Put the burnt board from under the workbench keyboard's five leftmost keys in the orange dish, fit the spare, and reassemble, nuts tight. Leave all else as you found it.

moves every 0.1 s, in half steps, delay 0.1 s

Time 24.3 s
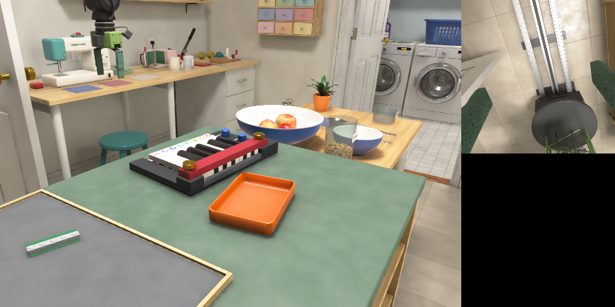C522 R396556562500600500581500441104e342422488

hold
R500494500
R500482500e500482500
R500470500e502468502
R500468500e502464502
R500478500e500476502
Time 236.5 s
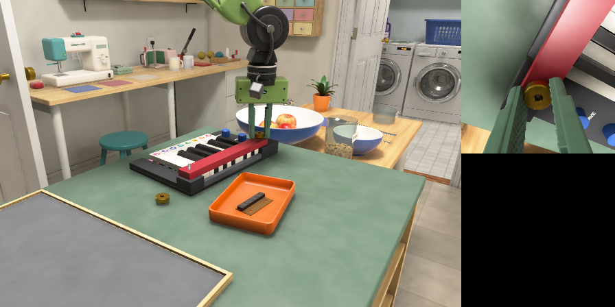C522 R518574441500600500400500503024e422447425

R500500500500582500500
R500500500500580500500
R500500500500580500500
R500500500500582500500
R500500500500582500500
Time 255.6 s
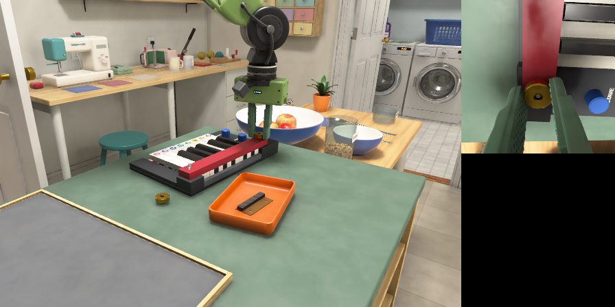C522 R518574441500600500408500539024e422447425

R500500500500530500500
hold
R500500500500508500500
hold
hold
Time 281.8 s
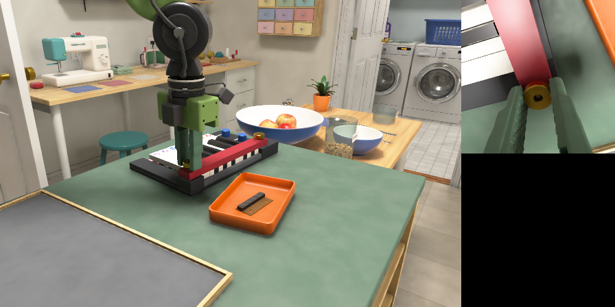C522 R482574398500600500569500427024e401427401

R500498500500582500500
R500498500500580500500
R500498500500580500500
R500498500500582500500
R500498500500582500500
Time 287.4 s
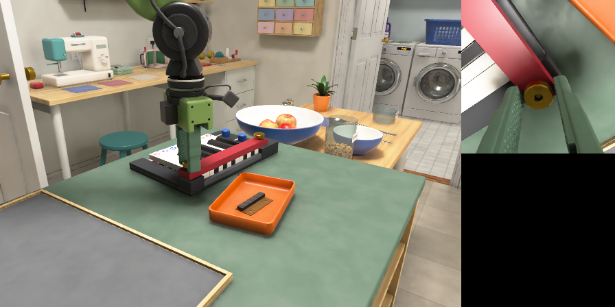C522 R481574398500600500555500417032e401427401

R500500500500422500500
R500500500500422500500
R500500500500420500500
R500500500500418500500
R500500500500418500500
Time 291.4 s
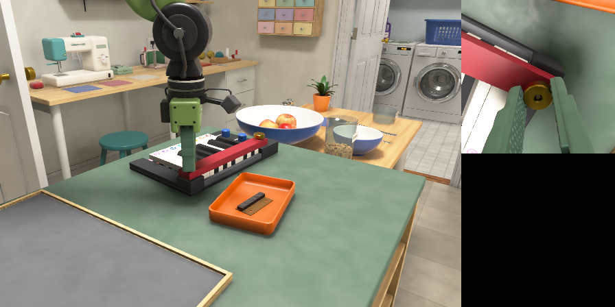C522 R482574398500600500496500400025e401427401

R500500500500582500500
R500500500500582500500
R500500500500580500500
R500500500500580500500
R500500500500582500500
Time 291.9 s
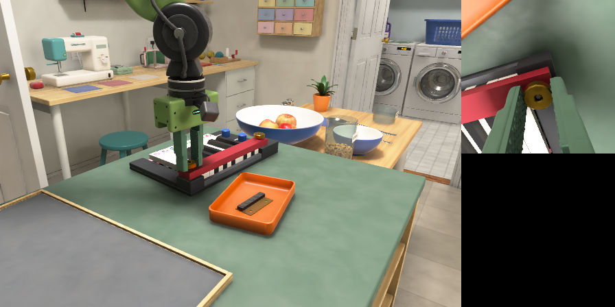C522 R482574398500600500427500432025e402427401

R500500500500582500500
R500500500500582500500
R500500500500582500500
R500500500500580500500
R500500500500580500500
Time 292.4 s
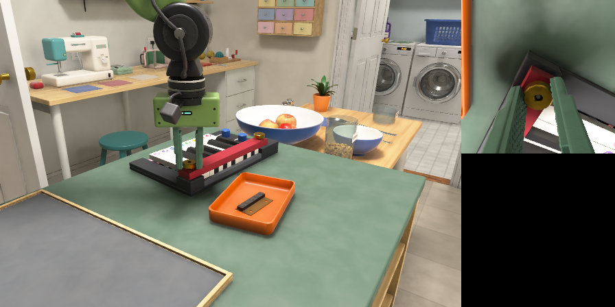C522 R481574398500600500400500504025e402427401

R500500500500582500500
R500500500500582500500
R500500500500582500500
R500500500500582500500
R500500500500580500500
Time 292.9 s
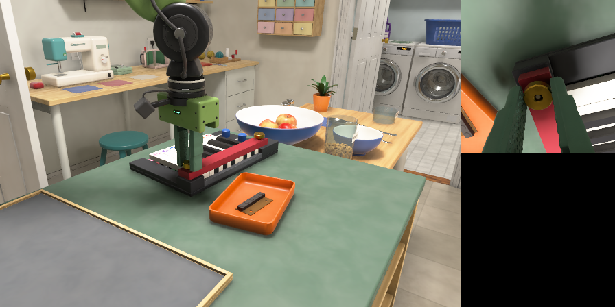C522 R481574398500600500431500573025e402427401

R500500500500580500500
R500500500500564500500
R500500500500530500500
hold
hold
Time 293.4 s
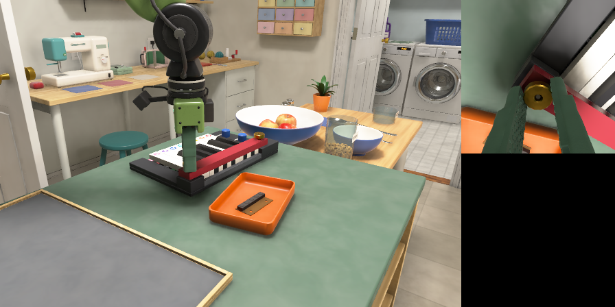C522 R481574398500600500484500599025e402427401

R500498500500500500500
hold
R500498500500500500510
R500498500500500500507
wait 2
R500502500500482500500
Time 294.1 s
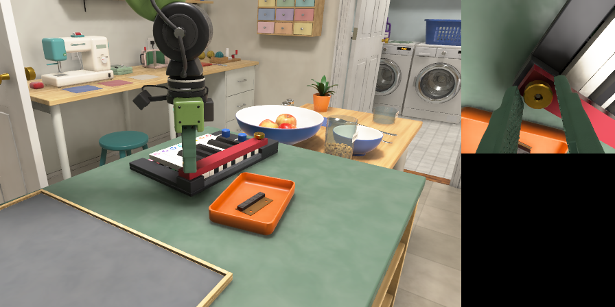C522 R481574398500600500484500599032e402427401

R500502500500450500500
R500500500500428500500
R500500500500422500500
R500500500500420500500
R500500500500420500500
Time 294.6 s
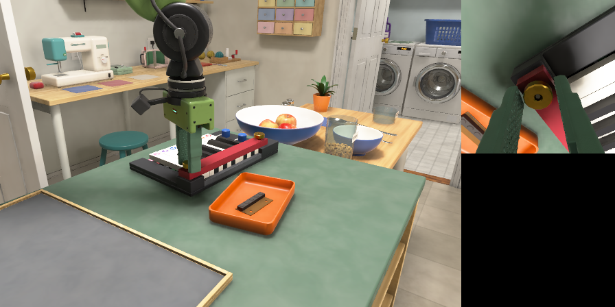C522 R481574398500600500441500581032e402427401

R500500500500420500500
R500500500500422500500
R500500500500422500500
R500500500500420500500
R500500500500420500500
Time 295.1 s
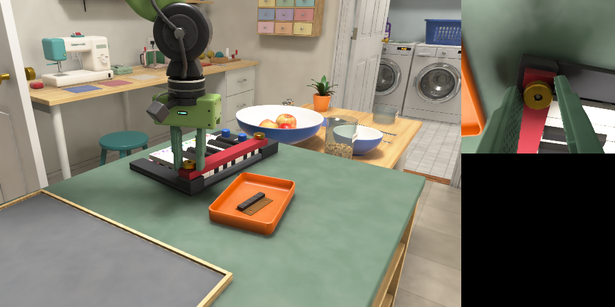C522 R481574398500600500402500517032e402427401

R500500500500422500500
R500500500500422500500
R500500500500420500500
R500500500500420500500
R500500500500422500500
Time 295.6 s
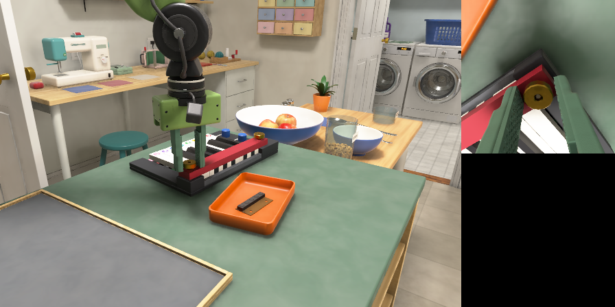C522 R481574398500600500417500445032e401427401

R500500500500422500500
R500500500500420500500
R500500500500420500500
R500500500500420500500
R500500500500422500500
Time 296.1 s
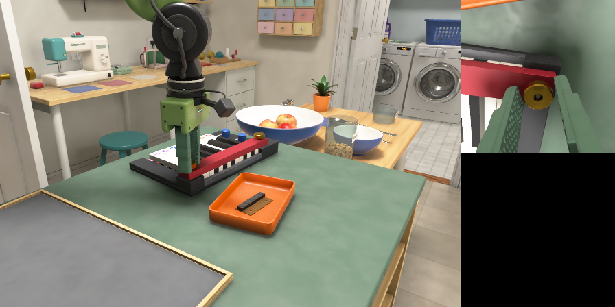C522 R482574398501600500478500402032e401427401

R500500500500422500500
R500500500500420500500
R500500500500420500500
R502500500498422500500
R500500500498422500500
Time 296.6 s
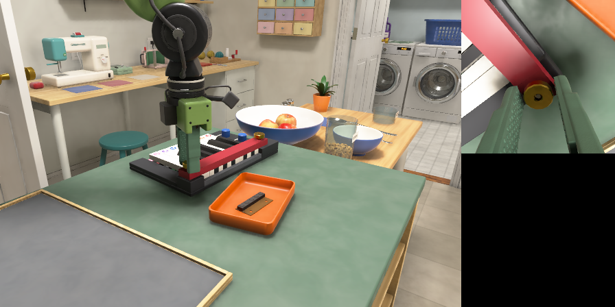C522 R481574398500600500551500414032e401427401

R500500500500420500500
R500500500500420500500
R500500500500422500500
R500500500500422500500
R500500500500420500500
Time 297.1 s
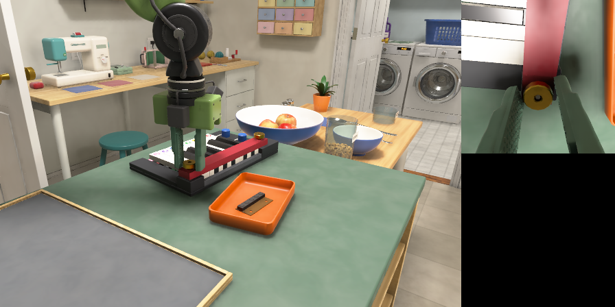C522 R482574398500600500596500473032e402427401

R500500500500420500500
R500500500500422500500
R500500500500424500478
R500500500500450500500
hold
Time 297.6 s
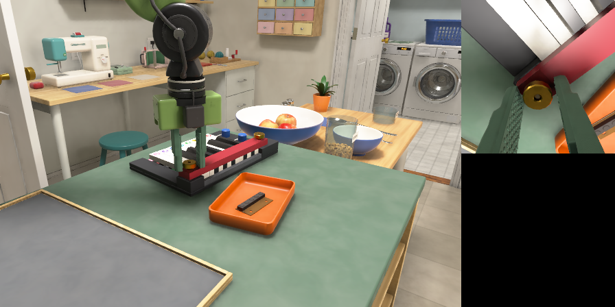C522 R482574398500600500589500546032e402427401

hold
hold
hold
hold
hold
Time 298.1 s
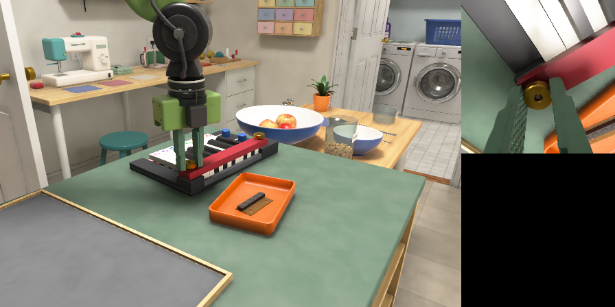C522 R482574398500600500585500552023e402427401

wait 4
R502500500500534500500
R502500500500568500500
R502500500500580500500
R500500500500582500500
R500500500500582500500
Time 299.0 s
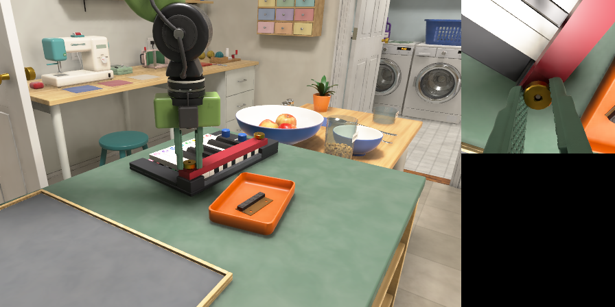C522 R482574398500600500600500507023e402427401

R500500500500580500500
R500500500500580500500
R500500500500582500500
R500500500500582500500
R500500500500580500500
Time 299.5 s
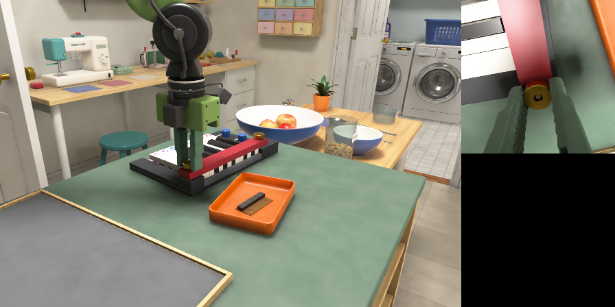C522 R482574398500600500576500435023e402427401

R500500500500580500500
R500500500500580500500
R500500500500580500500
R500500500500580500500
R500500500500580500500
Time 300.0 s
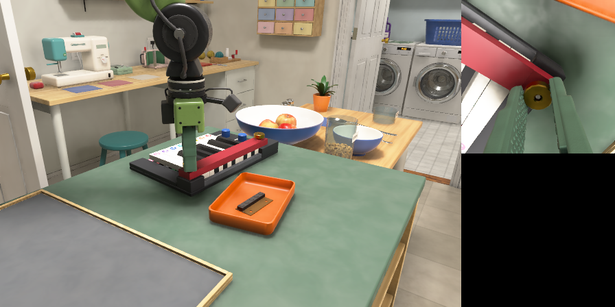C522 R482574398500600500509500400023e402427401

R500500500500580500500
R500500500500582500500
R500500500500582500500
R500500500500580500500
R500500500500580500500
